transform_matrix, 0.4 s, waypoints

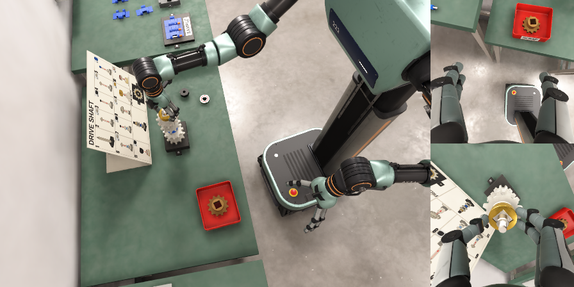R 644 -184 225, 0 0 -100, -68 74 0, 44, tips 0 -31 146, 12 30 147, -12 30 147. L 330 280 203, 50 0 -87, 0 -100 0, 126, tips 0 75 145, 12 -74 147, -12 -74 147. Base. Camera 578 391 1155, -7 -39 -92, -94 32 -7
right matrix: -0.736 -0.677 0.002 0.644 -0.677 0.736 -0.001 -0.184 0.000 -0.002 -1.000 0.225; gripper: 0.044; thumb: 0.000 -0.031 0.146; index: 0.012 0.030 0.147; middle: -0.012 0.030 0.147
left matrix: 0.867 -0.002 0.499 0.330 -0.001 -1.000 -0.001 0.280 0.499 0.001 -0.867 0.203; gripper: 0.126; thumb: 0.000 0.075 0.145; index: 0.012 -0.074 0.147; middle: -0.012 -0.074 0.147
base: 0.000 0.000 0.000

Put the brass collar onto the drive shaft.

right matrix: -0.741 -0.671 0.002 0.644 -0.671 0.741 -0.001 -0.184 -0.001 -0.002 -1.000 0.250; gripper: 0.060; thumb: 0.000 -0.039 0.146; index: 0.012 0.038 0.147; middle: -0.012 0.038 0.147
left matrix: 0.867 -0.002 0.499 0.330 -0.001 -1.000 -0.002 0.279 0.499 0.001 -0.867 0.203
